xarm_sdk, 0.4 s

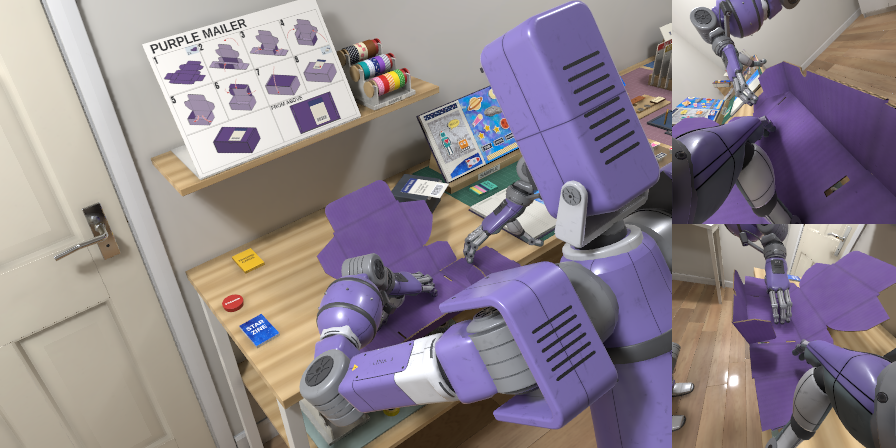R 473 -244 838, -28 -1 -96, 55 82 -17, 96, tips 15 -36 106, 21 130 107, 4 130 108, -13 131 104. L 515 32 797, 17 -1 -99, -2 100 -2, 96, tips 15 37 105, 21 -130 107, 4 -130 108, -12 -131 104. Base. Camera -283 614 1736, 72 -40 -56, -55 -83 -12
right.set_servo_cartesian([473.3, -244.0, 837.9, -169.7, -13.0, 143.7])
right.set_gripper_position(850)
right.move_thumb(15.3, -36.1, 105.7)
right.move_index(21.2, 129.9, 106.5)
right.move_middle(4.1, 130.5, 107.7)
right.move_ring(-12.6, 130.9, 104.2)
left.set_servo_cartesian([515.3, 32.4, 796.6, -179.0, 9.5, -178.9])
left.set_gripper_position(850)
left.move_thumb(14.7, 36.9, 105.3)
left.move_index(21.3, -129.9, 107.1)
left.move_middle(3.8, -130.2, 108.2)
left.move_ring(-12.5, -130.9, 104.3)
base.move(0.0, 0.0, 0.0)

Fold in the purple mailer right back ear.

right.set_servo_cartesian([555.8, -268.8, 832.5, -167.3, -23.2, 134.6])
right.move_index(21.3, 129.7, 106.3)
right.move_middle(4.0, 130.6, 107.7)
right.move_ring(-12.7, 130.9, 104.5)
left.set_servo_cartesian([513.6, 34.4, 787.7, -179.8, 9.0, -179.3])
left.move_thumb(15.9, 33.6, 108.2)
left.move_index(21.9, -129.3, 107.7)
left.move_middle(6.0, -125.1, 111.3)
left.move_ring(-12.1, -131.5, 104.3)
base.move(0.2, 0.0, 0.0)
